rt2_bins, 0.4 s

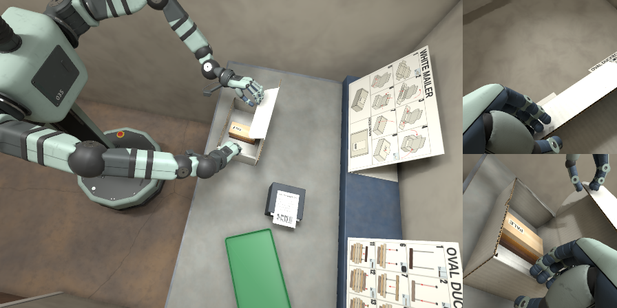R 677 -11 893, 8 17 -98, 43 88 19, 27, tips 13 19 105, 18 58 105, 4 59 105, -11 60 102. L 720 161 1000, 74 -38 -55, -59 0 -81, 18, tips 14 -25 103, 17 -55 106, 3 -55 104, -10 -58 102. Base. Camera 736 -357 1744, -5 38 -92, 96 26 5

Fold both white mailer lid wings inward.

0 128 128 128 128 128 128 162 128 128 128 128 129 128 127 128 128 128 128 128 117 132 144 126 118 129 136 127 132 129 128 124 128 128 124 129 128 121 127 128 128 128
